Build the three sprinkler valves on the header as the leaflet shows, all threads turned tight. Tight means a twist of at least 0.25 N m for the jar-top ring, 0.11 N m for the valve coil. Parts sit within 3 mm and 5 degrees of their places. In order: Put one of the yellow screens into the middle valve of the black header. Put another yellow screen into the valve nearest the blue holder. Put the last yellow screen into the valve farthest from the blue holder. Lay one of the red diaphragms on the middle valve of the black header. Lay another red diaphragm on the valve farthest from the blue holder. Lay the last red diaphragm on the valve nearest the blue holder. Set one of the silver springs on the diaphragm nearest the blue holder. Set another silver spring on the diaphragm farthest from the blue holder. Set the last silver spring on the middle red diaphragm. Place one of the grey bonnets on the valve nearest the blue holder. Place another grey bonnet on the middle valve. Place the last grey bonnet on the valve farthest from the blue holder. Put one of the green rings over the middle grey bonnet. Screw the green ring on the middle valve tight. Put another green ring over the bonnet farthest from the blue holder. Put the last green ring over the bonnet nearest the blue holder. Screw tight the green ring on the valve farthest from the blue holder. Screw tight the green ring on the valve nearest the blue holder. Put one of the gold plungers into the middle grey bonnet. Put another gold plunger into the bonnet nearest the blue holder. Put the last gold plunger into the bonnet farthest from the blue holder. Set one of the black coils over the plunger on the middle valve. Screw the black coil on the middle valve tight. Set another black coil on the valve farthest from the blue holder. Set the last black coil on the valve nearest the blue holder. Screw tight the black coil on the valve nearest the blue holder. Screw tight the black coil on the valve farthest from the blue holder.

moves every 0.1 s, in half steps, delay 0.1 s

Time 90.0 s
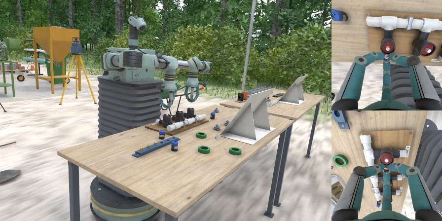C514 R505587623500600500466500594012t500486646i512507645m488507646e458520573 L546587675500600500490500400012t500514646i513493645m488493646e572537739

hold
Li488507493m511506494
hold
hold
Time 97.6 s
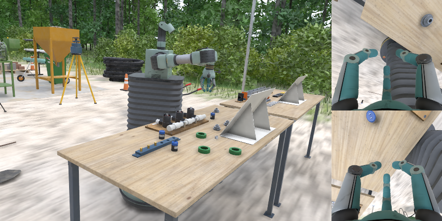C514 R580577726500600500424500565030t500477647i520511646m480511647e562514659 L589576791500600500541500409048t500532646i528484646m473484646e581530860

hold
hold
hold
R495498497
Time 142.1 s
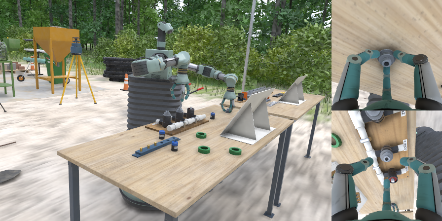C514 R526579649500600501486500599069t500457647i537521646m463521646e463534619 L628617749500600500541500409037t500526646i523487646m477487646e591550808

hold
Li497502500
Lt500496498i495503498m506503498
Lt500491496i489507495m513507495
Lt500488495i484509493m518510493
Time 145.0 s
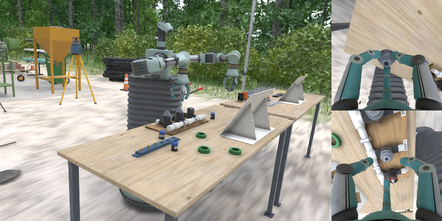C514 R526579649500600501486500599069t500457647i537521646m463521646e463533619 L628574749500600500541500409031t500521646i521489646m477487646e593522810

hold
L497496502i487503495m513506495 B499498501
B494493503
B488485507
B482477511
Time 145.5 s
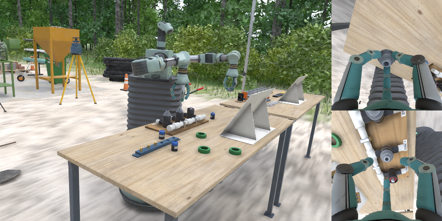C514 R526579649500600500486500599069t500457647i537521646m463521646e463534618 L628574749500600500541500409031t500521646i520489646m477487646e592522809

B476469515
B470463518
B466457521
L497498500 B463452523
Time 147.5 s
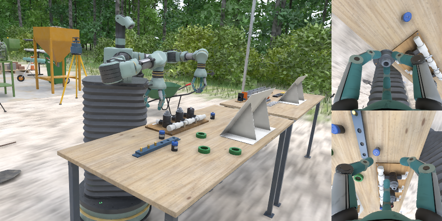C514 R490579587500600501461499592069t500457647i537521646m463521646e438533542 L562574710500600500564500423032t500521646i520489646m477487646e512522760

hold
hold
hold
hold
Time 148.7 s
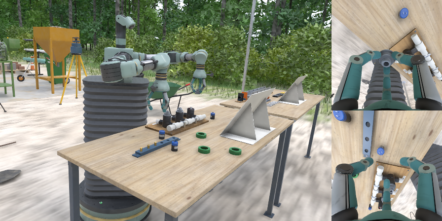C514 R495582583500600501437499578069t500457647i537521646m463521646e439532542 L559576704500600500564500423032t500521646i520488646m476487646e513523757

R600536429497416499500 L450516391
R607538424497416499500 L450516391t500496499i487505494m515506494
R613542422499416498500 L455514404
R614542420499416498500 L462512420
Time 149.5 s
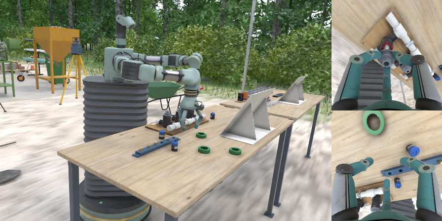C514 R532597557499600501401499488069t500457647i537521646m463521646e463530546 L546581674500600500564500423032t500522646i520488646m477487646e515528737

R570538451497416499500e585502536
R554536462497416499500e573502534
R537530474499416498500
R523526484499418498500
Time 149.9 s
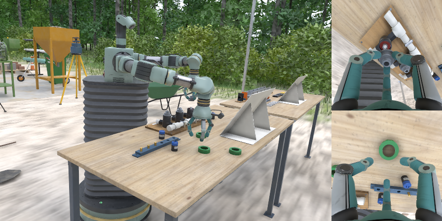C514 R546605547499600500419499442069t500457647i537521646m463521646e477531552 L546581673500600500564500423032t500522646i520488646m477487646e515529736

R512522493499428498500
R506518498499442498500
R500510500499464498500
hold
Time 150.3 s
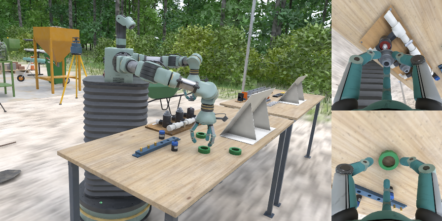C514 R549610544500600500452500412069t500457647i537521646m463521646e481532554 L546582673500600500564500423032t500522646i520488646m477487646e515529736

hold
hold
hold
hold
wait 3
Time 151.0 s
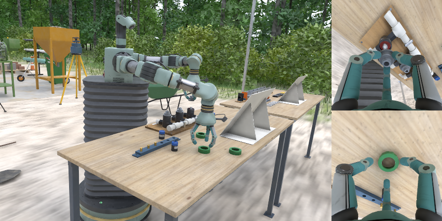C514 R550611544500600500459500409069t500457647i537521646m463521646e481533554 L546582673500600500564500423032t500522646i520488646m477487646e515529736

R498504501 L499506507
R501512497 L502516510t501493497i486506494m517507493
R502522495 L503530512
R503526497 L502538510i485506493
R501528497 L499544507m518508492
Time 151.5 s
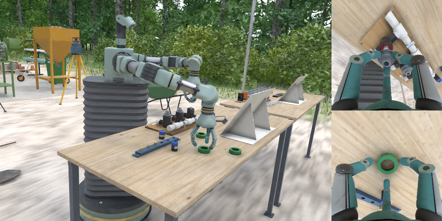C514 R550614543500600500458500409069t500457647i537521646m463521646e482534555 L547585674500600500563500423032t500521646i520488646m477486646e515531737

R498524501t500504500i496498500m504498500 L498544505t501493497
R496518502500500500500t500505500 L497540503
R497510503t500505500i496498500m504498500 L496534502
R497504503t500505500i496498500m504497500 L496522502
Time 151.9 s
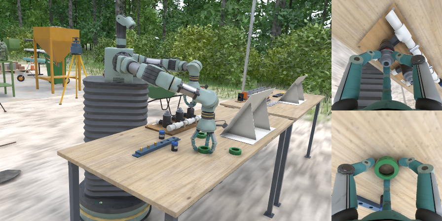C514 R550618543500600500458500409062t500461647i534520647m466520647e484536556 L547593674500600500563500423032t500521646i520488646m477486646e515536737

Rt500505500i496498500m504497500 L496512502
Rt500503499i496498499m504497499 L496506502
Rt500512496i485491495m515491495 L496506502t501492497i484506492
Rt500520493i475486489m525486489 L496506502
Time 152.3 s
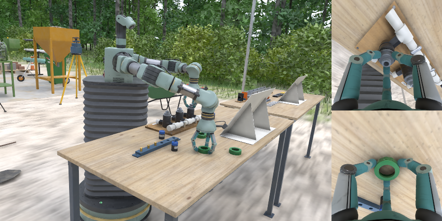C514 R550619543500600500458500409055t500465646i531518646m469518646e484536556 L547596674500600500564500423032t500521646i520488646m477486646e514538737

L497504503
Rt500518494i478487491m523487491
Rt500516495i479488492m521488492
Rt500515495i481489493m520489493
Rt500514495i482490493m519490493 Lt501492497m519509491
Rt500513496i482490494m518490494 Lt501492497
Ri483490494 Lt501494498i488505495m514507494
R499488503 Lt500498499i496502498m505502498
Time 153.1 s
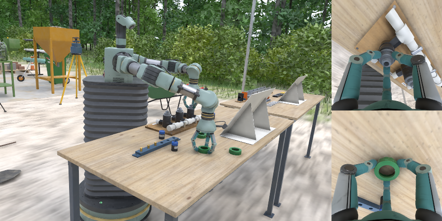C514 R550619543500600500458500409053t500466646i530517646m470517646e484536556 L547597674500600500564500423031t500521646i520488646m477487646e514539738

R497480503500498500500 Lt500501500i501500500m499499500
R495468513500484500500 L496494502t500502500i502499500m498499500
R489460526500468500500 L496492502t500503500i503498500m497498500
R484452550500446500500 L496484502t500504500i504497500m497498500
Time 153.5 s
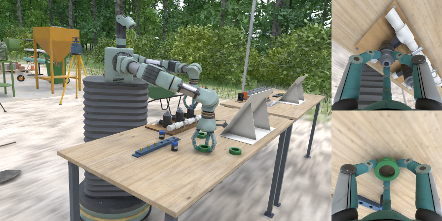C514 R550617543500600500461500408053t500466646i530517646m470517646e484535556 L547597674500600500564500423035t500523646i521488646m475486646e514539738

R479448574500432500500 L496478502t500507500i505497500m496498500
R473444600500422500500 L498466501t500506500i504498500m499499500
R469444617500420500500 L497458503t500505500i504498500m499499500
R465442632500418500500t500512496i483491494m517491494 L497454512t500511500i510494500m492496500
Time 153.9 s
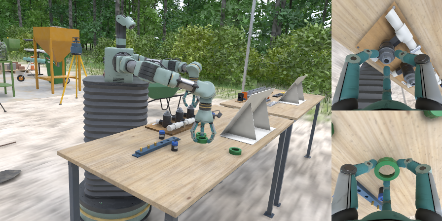C514 R548609554500600500497500400053t500466646i530517646m470517646e479531553 L547594674500600500564500423045t500530646i526485646m472484646e514537738

R464442641500418500500 L494454526t500512500i511494500m491495500
R462442646501418502500e515474509 L492458549
R461444649501420502500e529472516 L490460569i504498500e499484564
R461446649501420502500e541472524 L488462594
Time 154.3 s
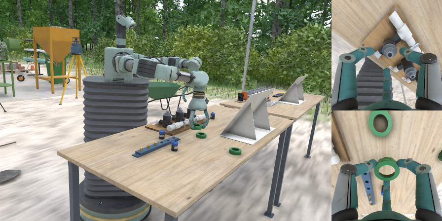C514 R542599578500600499545499411053t500466646i530517646m470517646e477527552 L546586678500600500563500423067t500542646i536479646m464479647e515532741

R461450649501420502500e551470533 L484466611
R463452648501418502500e561470542 L483468620
R460454647501420502500 L484474617
R460456647503420501500 L485476604
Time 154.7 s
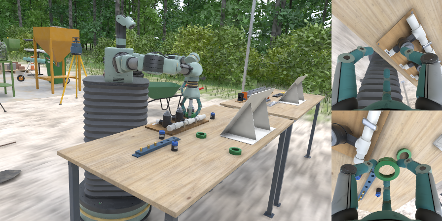C514 R536591604500600499582500442053t500466646i530517646m470517646e485522557 L544581695500600500564500423070t500543646i537479646m463479646e513529759

R461458644502420499500 L488480585
R462464637503418501500t500513496m518490494 L489484561
R467468627500418500500 L493488540
R470472610501420502500
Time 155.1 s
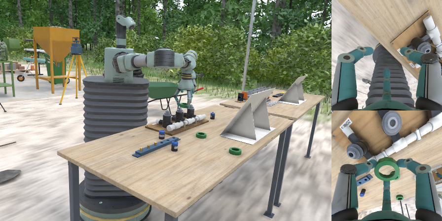C514 R530584629500600500599500488053t500466646i530517646m470517646e497516567 L543577711500600500564500423070t500543646i537479646m463479646e509527773

R475476591500422500500 L498496510
R482480564503432501500
R487486542502444499500 L496498502
R492490523500466500500
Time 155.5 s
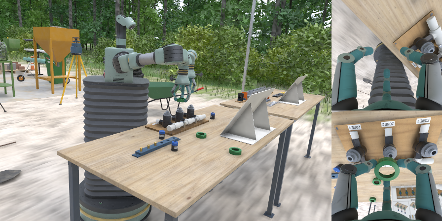C514 R526580646500600499594500535053t500466646i530517646m470517646e507511579 L542577714500600500564500423070t500543646i537479646m463479646e508526775

R496494510500484500500
hold
hold
hold
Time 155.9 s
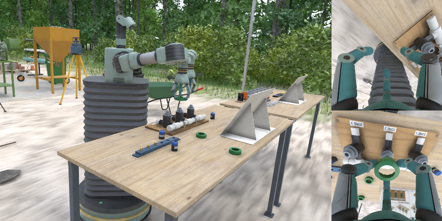C514 R525579649500600500587500548053t500466646i530517646m470517646e508510581 L542577714500600500564500423070t500543646i537479646m463479646e508526775

hold
hold
R497500499
hold
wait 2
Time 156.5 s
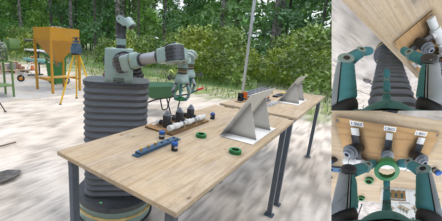C514 R525579648500600500588500548053t500466646i530517646m470517646e508510581 L542577714500600500564500423070t500543646i537479646m463479646e508526775

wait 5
R499508503
R500520504
R500538504
R500550504
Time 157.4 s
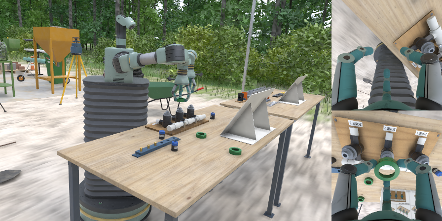C514 R525582649500600500588500548053t500466646i530517646m470517646e509511581 L542577714500600500564500423070t500543646i537479646m463479646e508526775

R499558503
R498558501
R496552502
R496542502
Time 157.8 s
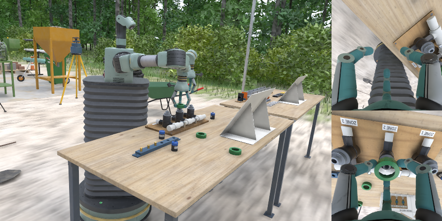C514 R526592649500600500588500548053t500466646i530517646m470517646e510517582 L542577714500600500564500423070t500543646i537479646m463479646e508526775

R496532502
R498524501
R498516501
R498510501
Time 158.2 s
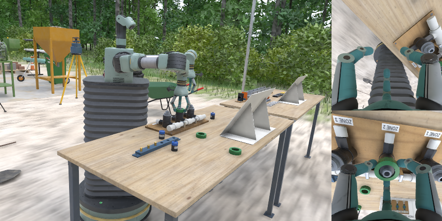C514 R526598649500600500588500548053t500466646i530517646m470517646e511521582 L542577714500600500564500423070t500543646i537479646m463479646e508526775

hold
R499500503
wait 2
R499500503500538500500
R499500503500580500500
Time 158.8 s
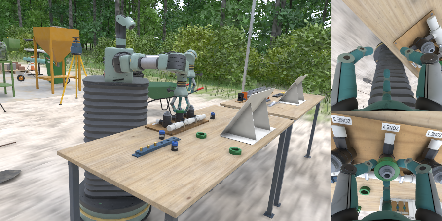C514 R526599649500600500588500548053t500466646i530517646m470517646e511522582 L542577714500600500564500423070t500543646i537479646m463479646e508526775

R497500503500618500500
R497500503500636500500
R497500503500646500500
R497502503500650500500
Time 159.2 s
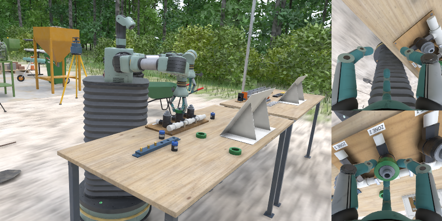C514 R525599649500600500600500493053t500466646i530517646m470517646e511525582 L542577714500600500564500423070t500543646i537479646m463479646e508526775

R497500503500650500500
R497500503499650498500
R497500503500650500500
R498500505500652500500
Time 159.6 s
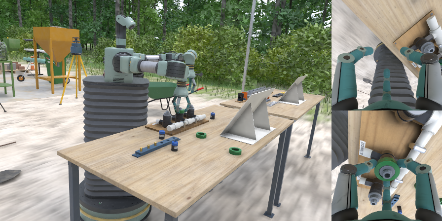C514 R526599649500600500557500418053t500467646i530517646m470518646e511531581 L542577714500600500564500423070t500543646i537479646m463479646e508526775

R499500503500652500500
R499500503500650500500
R499500503500650500500t500511497i483491495m517490494
R499500503500650500500
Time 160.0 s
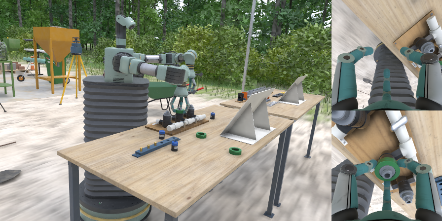C514 R526599649500600500472500404053t500467646i530518646m470518646e510538581 L542577714500600500564500423070t500543646i537479646m463479646e508526775

R499500503500650500500
R499500503500650500500i482492495
R499502503500650500500t500510497m516489494
R499502503500650500500i483493494m515490494e495552513
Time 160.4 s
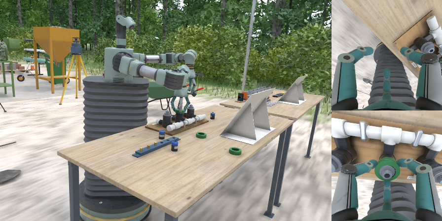C514 R526599649500600500408500462053t500467646i531518646m471519646e509544581 L542577714500600500564500423070t500543646i537479646m463479646e508526775

R499500503498650501500i483493495
R497500503498650501500
R497500503500650500500t500511497i481492494m515489494
R497500503499646498500t500509498i485494496m512492496
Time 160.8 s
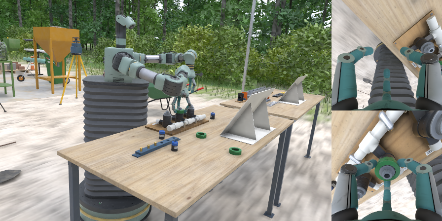C514 R526599649499600500412500548053t500467646i531517646m471518646e508552582 L542577714500600500564500423070t500543646i537479646m463479646e508526775

R499500503500624500500t500503499i495498499m504498499
R499500503500592500500t500500499i501501500m499501500e500510504
R499498503500532500500t500499500i502502500m498502500e506478498
R497496503500474500500t500498500i502503500m497502500e509454490
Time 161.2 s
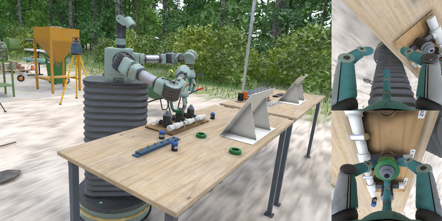C514 R526599649500600500469500595055t500465646i533517646m470518646e507558584 L542577714500600500564500423070t500543646i537479646m463479646e508526775

R497496503500418500500t500497500i502503500m496502500
R496496502500382500500t500493500i504503500m495502500
R496496502500360500500t500493500i503502500
R496496502500354500500t500496501m497501501
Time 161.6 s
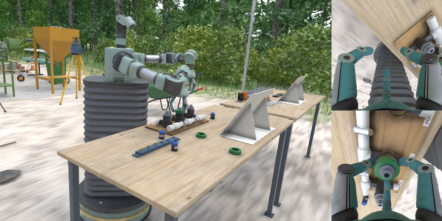C514 R526599649500600500439500579064t500460646i535520646m466521646e509550582 L542577714500600500564500423070t500543646i537479646m463479646e508526775

R498496501500352500500
R498496501500352500500t500501500
R498496501500352500500m499500500
R496496502500352500500
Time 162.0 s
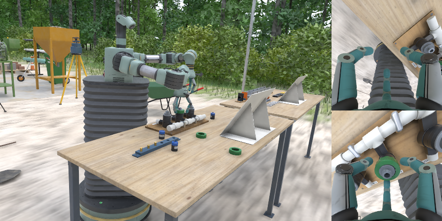C514 R526599649500600500400500503070t500457647i537521646m463522647e510542581 L542577714500600500564500423070t500543646i537479646m463479646e508526775

R496498502500352500500
R496498502501352502500
R498498501501352502500
R498496501500354500500
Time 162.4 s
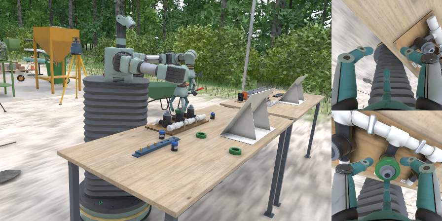C514 R526599649500600500435500424070t500457646i537521646m463522647e511535581 L542577714500600500564500423070t500543646i537479646m463479646e508526775

R498496501500354500500
R496496502500352500500
R496498502500352500500
R498498501500352500500
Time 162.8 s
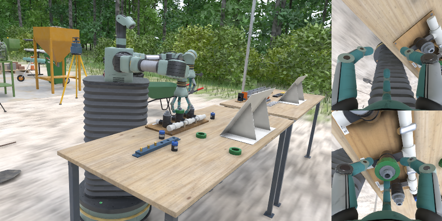C514 R526599649500600500517500402070t500457646i537521646m463522647e511529582 L542577714500600500564500423070t500543646i537479646m463479646e508526775

R498498501500352500500
R497496499501352502500
R498496501501352502500
R498496501500354500500t500504500i497498500m503498500
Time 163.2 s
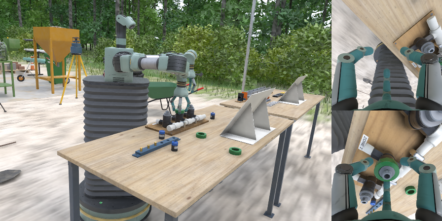C514 R526599649500600500588500452070t500457646i537521646m463522647e512523583 L542577714500600500564500423070t500543646i537479646m463479646e508526775

R498498501500362500500t500505500i496498500m504497500
R498498501500380500500t500505500m504497500
R498498501500420500500t500505500i496498500m504498500
R498496501500460500500t500505500i496498500m504498500
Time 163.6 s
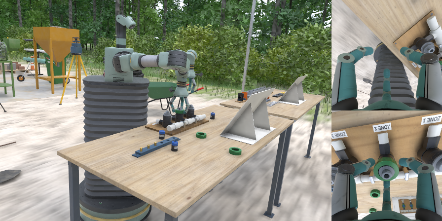C514 R526599649500600500595500532062t500462646i534519646m466519647e512518584 L542577714500600500564500423070t500543646i537479646m463479646e508526775

Rt500500501i496498500m504498500
Rt500505499i495497499m506497499
Rt500515495i485491495m517490494
R498498501500506500500t500522492i476486490m525485489
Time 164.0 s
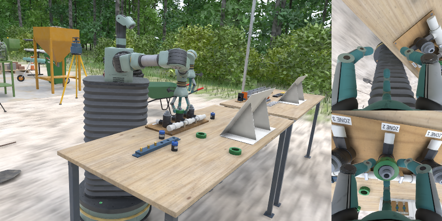C514 R526599649500600500587500549056t500463647i530517646m469518647e512517584 L542577714500600500564500423070t500543646i537479646m463479646e508526775

R496498502500538500500t500519494i480488492m522487491
R496496502500578500500t500516495i482490493m519488492
R496496502500614500500t500515495i484492494m517489493
R496496502499634498500t500513496i485492495m515489494
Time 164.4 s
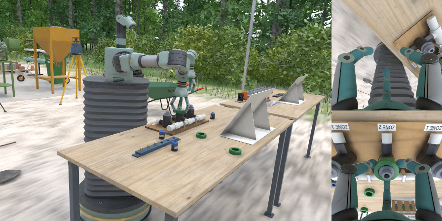C514 R526599649500600500595500531052t500465646i529516646m470518646e512518584 L542577714500600500564500423070t500543646i537479646m463479646e508526775

R497498503499644498500i486493495m514490494
R497498503500648500500t500512496i487493495
R497496503500650500500m514490495
R497496503500650500500i487491495m515489494
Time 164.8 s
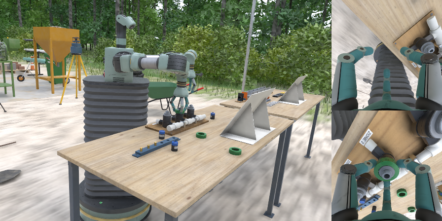C514 R526599649500600500587500451053t500466646i529517646m470518646e511523582 L542577714500600500564500423070t500543646i537479646m463479646e508526775

R497496503500650500500t500513496i485490495m517488494
R497496503500648500500t500514496i485490494m518488493
R497496503500648500500i484490494m517487493
R497496503500648500500t500513496
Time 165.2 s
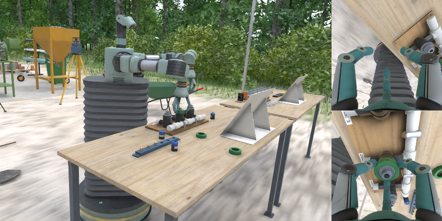C514 R526599649500600500515500401053t500466646i529517646m470518646e511529581 L542577714500600500564500423070t500543646i537479646m463479646e508526775

R497496503500648500500i484490494
R497496503500648500500
R498496505500650500500t500512496i485491494m515487494
R498496505500650500500
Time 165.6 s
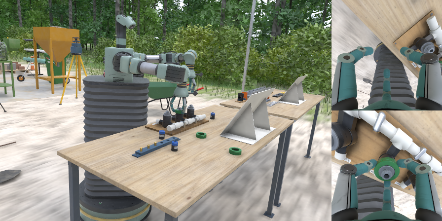C514 R526599649500600500433500426053t500466646i529517646m470518646e510536581 L542577714500600500564500423070t500543646i537479646m463479646e508526775

R498496505500648500500
R500496504500648500500t500513496i483491494m515487494
R500496504500648500500
R500496504499648498500t500514496i482491494m516486494
